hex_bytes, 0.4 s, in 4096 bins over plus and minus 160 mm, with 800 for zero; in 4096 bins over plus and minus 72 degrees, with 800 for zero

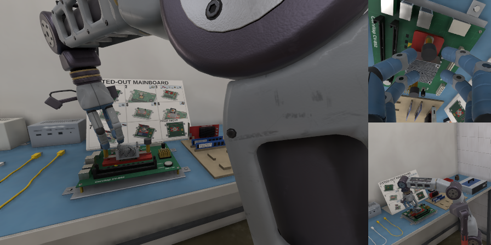R -201 128 376, 17 98 13, -60 0 80, 32, tips 18 -24 146, 18 24 147, -18 24 146, -18 -23 146. Base. Head -19 12. Camera 214, 0 22 98, 100 0 0

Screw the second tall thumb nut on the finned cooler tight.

8498A57F96CE803280BE7800800800800800800800800800800800800800800800800800
